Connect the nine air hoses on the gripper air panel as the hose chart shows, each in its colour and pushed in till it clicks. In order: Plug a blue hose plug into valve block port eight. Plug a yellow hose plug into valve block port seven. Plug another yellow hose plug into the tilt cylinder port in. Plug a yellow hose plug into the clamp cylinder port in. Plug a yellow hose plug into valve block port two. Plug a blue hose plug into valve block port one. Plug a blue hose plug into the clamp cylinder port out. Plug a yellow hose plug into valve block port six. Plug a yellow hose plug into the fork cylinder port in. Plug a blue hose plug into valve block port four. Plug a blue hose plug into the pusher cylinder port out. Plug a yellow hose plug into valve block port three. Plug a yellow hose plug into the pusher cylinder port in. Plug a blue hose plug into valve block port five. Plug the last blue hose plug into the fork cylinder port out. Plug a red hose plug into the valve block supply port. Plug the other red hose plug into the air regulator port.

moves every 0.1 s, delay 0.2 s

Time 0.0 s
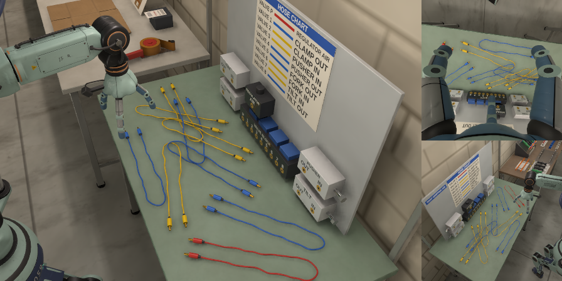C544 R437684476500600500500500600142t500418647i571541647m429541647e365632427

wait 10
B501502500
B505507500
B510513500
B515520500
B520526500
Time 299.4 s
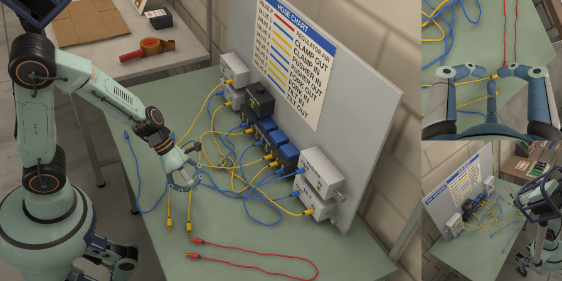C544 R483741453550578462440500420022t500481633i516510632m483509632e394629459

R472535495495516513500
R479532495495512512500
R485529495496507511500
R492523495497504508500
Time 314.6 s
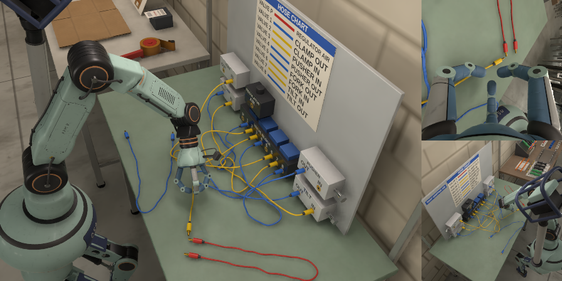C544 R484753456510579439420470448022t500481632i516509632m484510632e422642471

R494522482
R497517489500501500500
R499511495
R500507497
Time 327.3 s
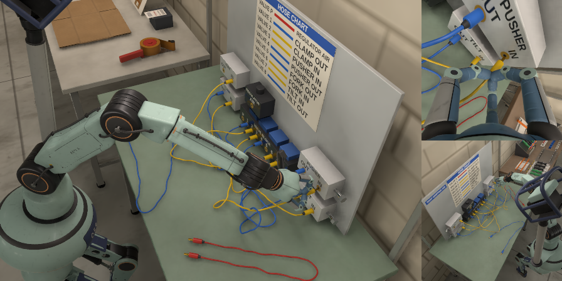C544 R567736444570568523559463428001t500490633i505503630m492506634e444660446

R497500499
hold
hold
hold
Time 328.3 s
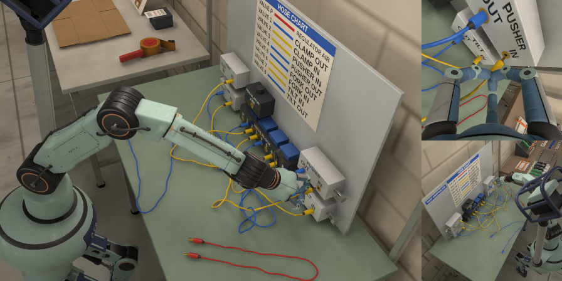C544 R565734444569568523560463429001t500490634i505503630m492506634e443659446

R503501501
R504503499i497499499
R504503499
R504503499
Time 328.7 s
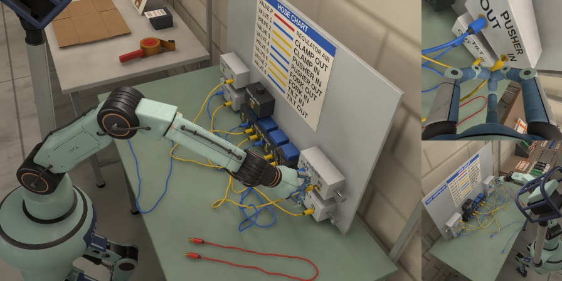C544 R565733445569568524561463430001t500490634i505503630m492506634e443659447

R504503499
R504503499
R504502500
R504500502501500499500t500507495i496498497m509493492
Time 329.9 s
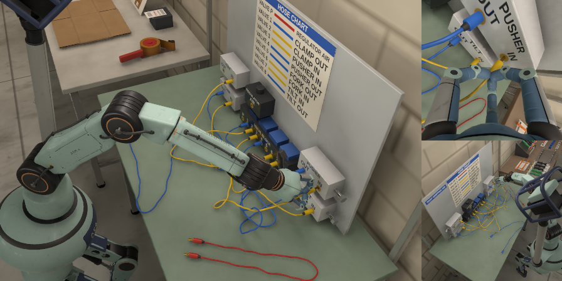C544 R567735444569568525561463430001t500490634i505503630m492506634e445661446

R501501501t500509494i494497496m512492491
R499501500i494497495m513492490
R497501499t500510494
R494500498t500508494i495497496m511492491
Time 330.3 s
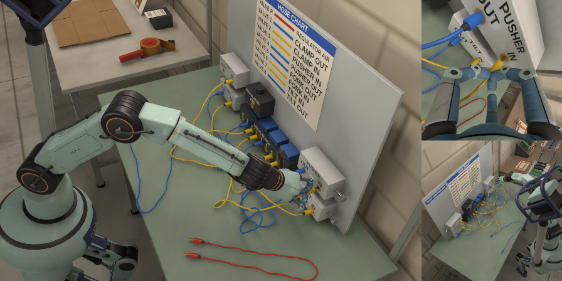C544 R567735444570567525561463429001t500490634i505503630m492506635e445661446

R493499497499500501500t500507495i496498497m509493492
R493499498
R495500499
R497500499
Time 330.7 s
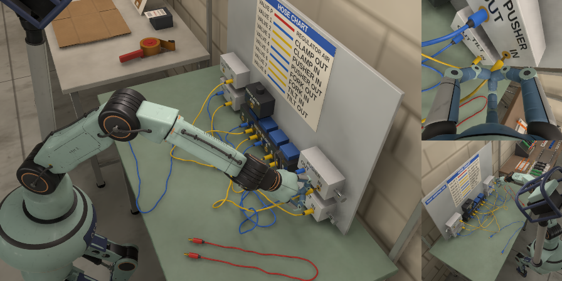C544 R565735443569568524561463430001t500491634i505503630m492506635e443660446

hold
R499500500
hold
hold
hold
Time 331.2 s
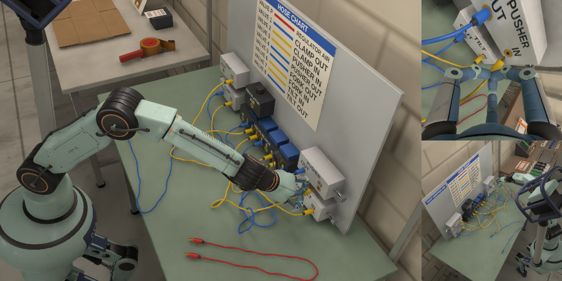C544 R564735443569568524561463430001t500491634i505503630m492506635e442658446

hold
R501498502
R502497504500501500500t500506496i497498498m509493493
R503496504m508493493
R503496504500501500500
R503497503500501500500
R503500502500501500500
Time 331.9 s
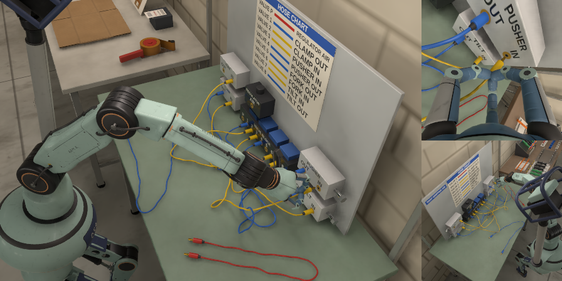C544 R564734444569568524560463429001t500491634i505503631m492506635e442658447

R503503500
R504503499
R504503499
R504504499
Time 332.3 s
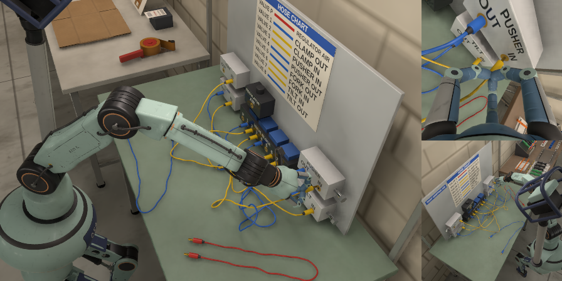C544 R565734445569568523560463429001t500490634i505503631m492506635e443659447

R504503499
R503501500
R504500501i496498498m509493493
R504500503t500507495i495498497m510493492
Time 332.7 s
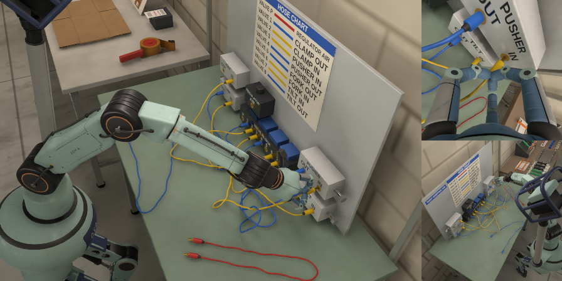C544 R567735444569568523560463428001t500490634i505503630m492506635e445661446

R504499503500500499500t500508495
R504499503
R501502500500500500500m511493492
R501502500
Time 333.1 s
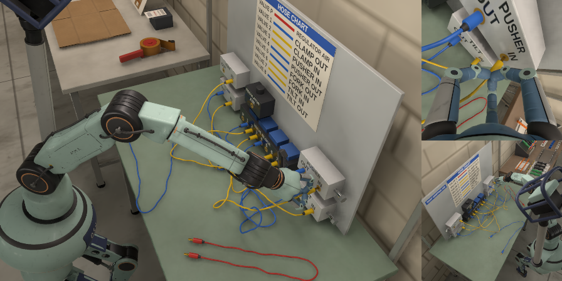C544 R567735444570568523559463428001t500490634i505503630m492506635e445661447

hold
hold
hold
hold
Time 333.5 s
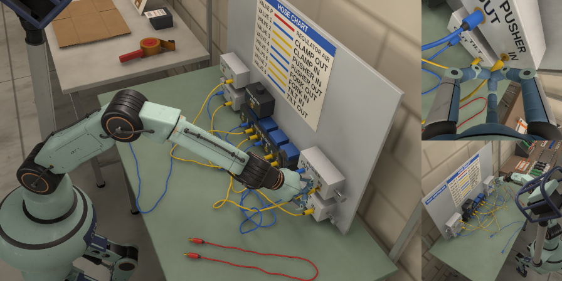C544 R567736444570568523559463428001t500490634i505503630m492506635e445661446

hold
Rt500509494i494496496m512491490
R499501500t500509493i493496495m513491489
R497500499
R494500498t500508494i494497496m511492491
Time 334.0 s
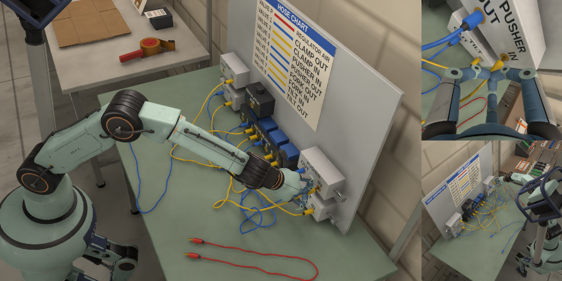C544 R567736444570568523559463428001t500490634i505503630m492506635e445661446

R493499497t500507495i496498497m510493492
R493498497
R495499498
R497499499500501501500
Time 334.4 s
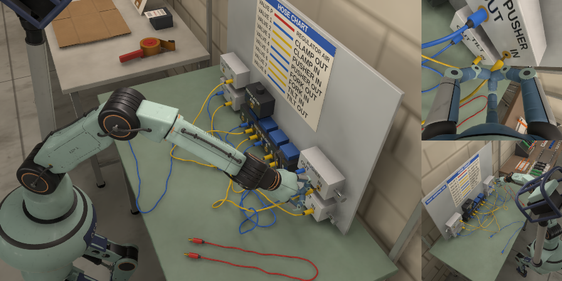C544 R565735443570568523559463428001t500490634i505503630m492506635e443659446

hold
hold
hold
R500499501
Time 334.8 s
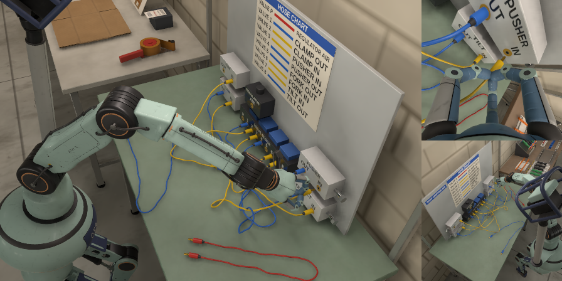C544 R564735443569569522559464428001t500491634i505503630m492506635e442658446

R501498503t500506496i496498498m509493493
R502497504i497498498
R503497504m508493493
R503498504
R503500502
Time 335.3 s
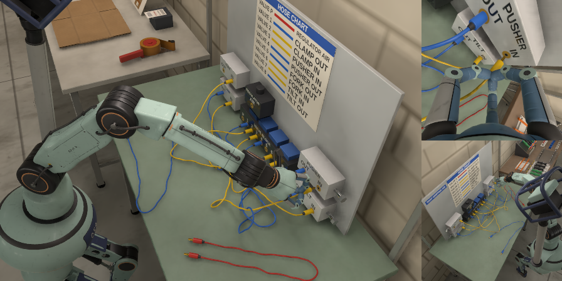C544 R564734444569569522559464428001t500490634i505503631m492506635e442658447

R504502500
R504503499i497499498
R504504499
R504503499
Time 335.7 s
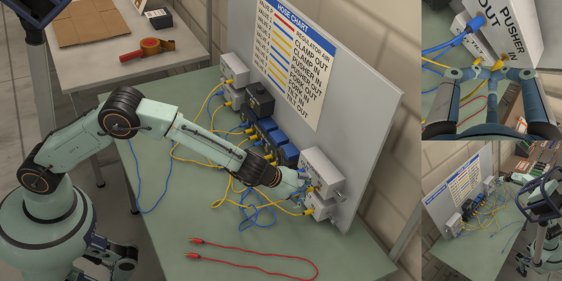C544 R566734445569569522559464428001t500490634i505503631m492506635e443659447

R504503499
R503501500500500499500
R502500501
R502499502
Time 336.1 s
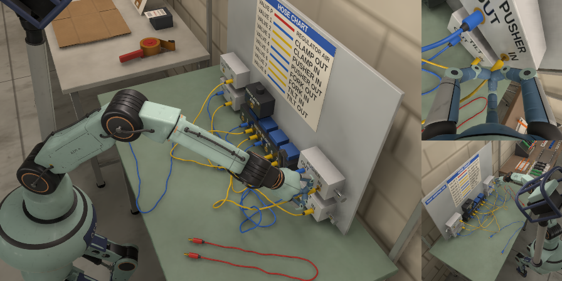C544 R567736444569569522559464428001t500490634i505503631m492506635e445661447

R502498502
hold
R502499501i496498498m509493493
Rt500507495i495498497m510493492
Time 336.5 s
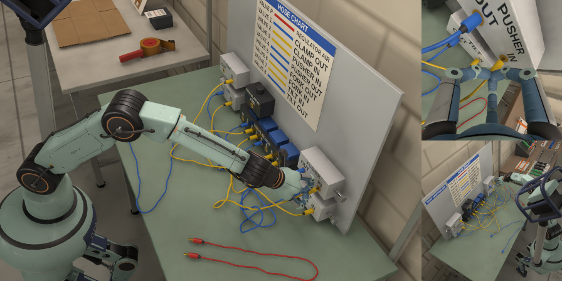C544 R568735445570568522559463428001t500490634i505503631m492506635e445661447

Ri495497497m510492492
Rt500509494i494497495m511492490
R504499502500500499500t500510493i492496494m513491489
R507498504
R508499505501500499500
R508500505m513490488
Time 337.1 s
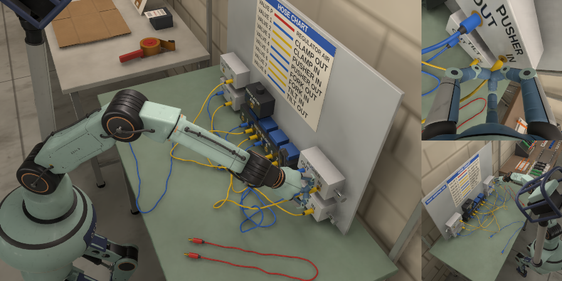C544 R568735445570568522559463428001t500490634i505503630m492506635e445661447

R508500505
R509500505
R510500505
R510500505
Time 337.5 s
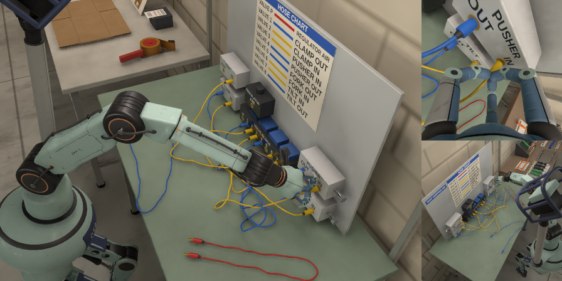C544 R570735446570567523558463428001t500490634i504502630m491506634e446662447

R510501506
R510501506
hold
hold
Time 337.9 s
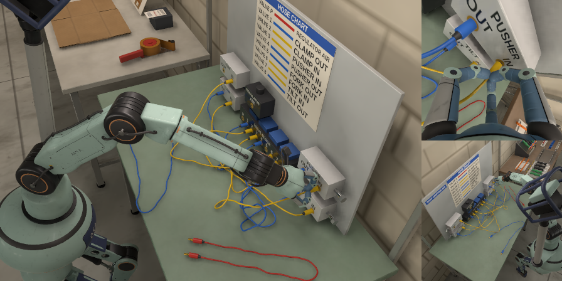C544 R570734446570568523559463428002t500489633i504502629m490505634e447663447

R510501504
R511500503
hold
R511501504500500499500
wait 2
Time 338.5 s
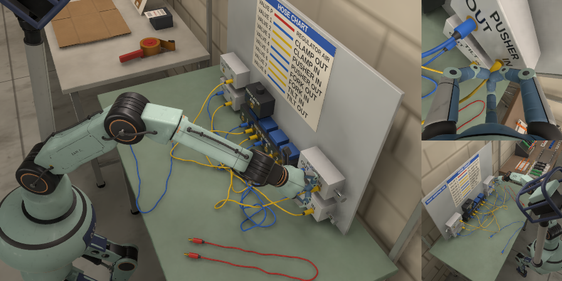C544 R570734446570568523559463428002t500489633i504502629m490505634e447663447

hold
hold
R510500504
R511499503
R511499502
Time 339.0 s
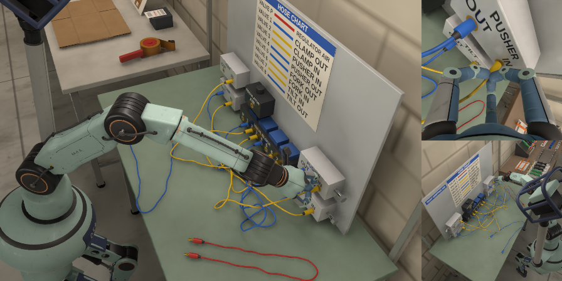C544 R571734446570567523559463428002t500489633i503502629m490505634e447663447

R511500501
R511501501
R510502501
R508503501
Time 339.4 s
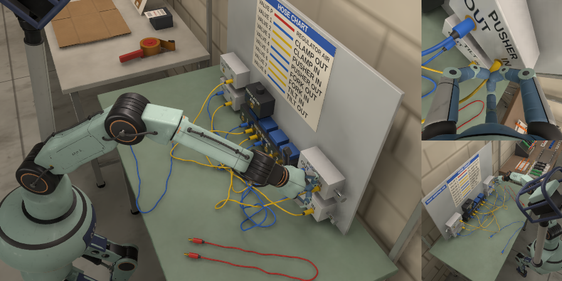C544 R571734446570567523559463428002t500489633i503502629m490505634e447664447

R508504502
R507503503t500510495i496498497m513493491
R506502504t500507497i499500500m510495494
R506501504
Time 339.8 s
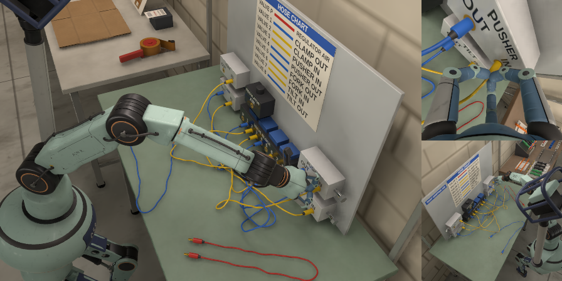C544 R572735446570567523559463428002t500489633i503502629m490505634e448664447

R506500504
R507500503t500508496i498499499m511494493
R507500502t500509496i497498498m512494493
Rt500510495i496498497m513493492
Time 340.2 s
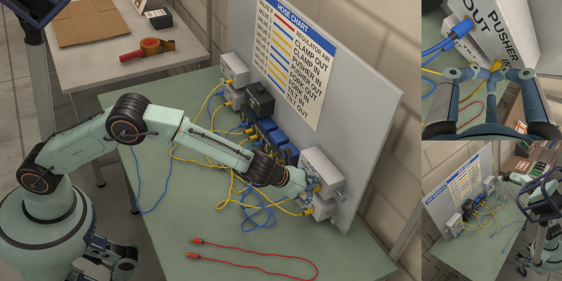C544 R572735446570567523559463428002t500489633i504502630m490505634e447664447

hold
Rt500511494i495497496m514493490
hold
Ri494497496m515492490
R505500501t500507495i498499498m511495492
R502500500t500500498i505503501m502500496
Rt500495499i510506503m496503498
R501500500t500494500i510506503m495503499
R498498499t500494500i509505503m494504500
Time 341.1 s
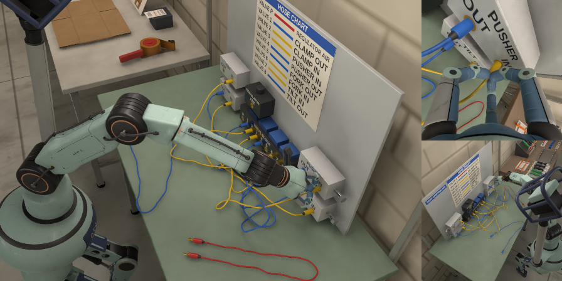C544 R572735446570567523559463428002t500489633i504502630m490505634e447664447

R495496498t500497500m497502500
R492489497t500499500i502501500
R489483496t500499500i502501500m499501500
R482478498
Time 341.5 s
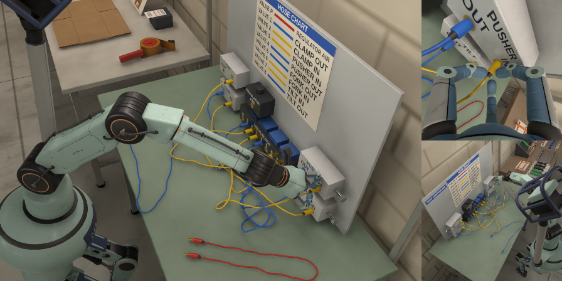C544 R571734446571567523558463428018t500483632i514508632m485508632e446663447

R475476501500498500500t500499500
R464478509499494501500
R455482516498491501500
R451488522498488501500
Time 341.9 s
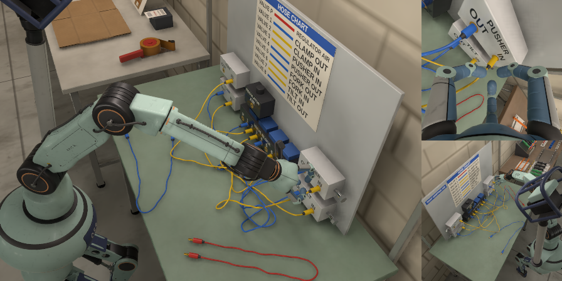C544 R563725445571567524559463428021t500482632i516509632m484510632e439654447

R450494525498485502500
R450499527498483502500
R450502529499482502500
R451504530499482502500
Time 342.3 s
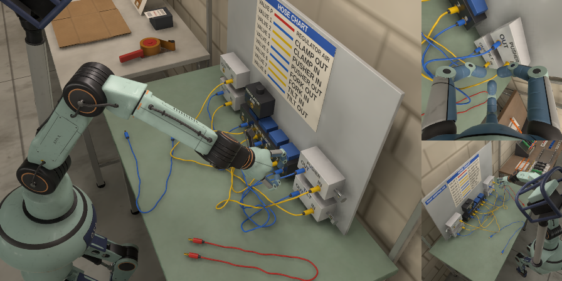C544 R543719454566568533570461440022t500481632i516509633m484510632e424642451

R452505530498481502500
R452507531498481502500
R452509532498481502500
R452510533498481502500
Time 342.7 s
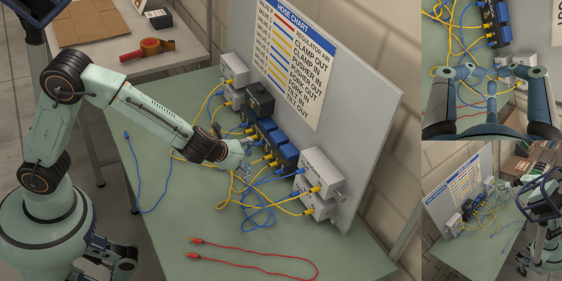C544 R521721466554570546583460462022t500481632i516509633m484510632e412636454

R452511533497480502500
R453511532498480502500
R454512532498481502500
R455513533498481502500
